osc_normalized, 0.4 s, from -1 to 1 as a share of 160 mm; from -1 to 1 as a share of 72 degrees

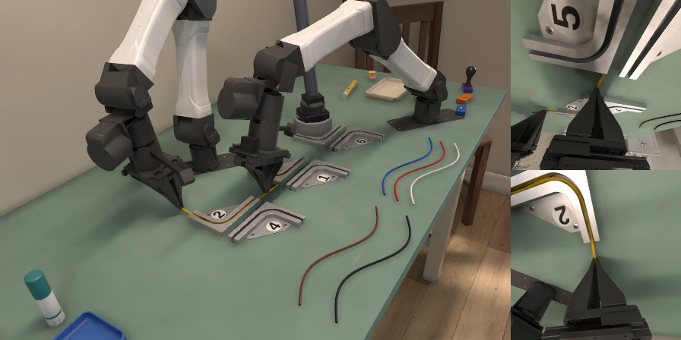R 222 -379 21, -7 11 -99, 59 -80 -13, 2. L 232 -197 19, 21 -29 -93, 80 60 0, 1. Camera 889 -368 491, -83 19 -53, 27 96 -8

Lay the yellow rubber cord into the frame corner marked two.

[0.001, 0.005, -0.004, -0.001, -0.001, 0.004, 0.62, -0.005, 0.002, 0.002, 0.000, 0.000, 0.000, 0.62]
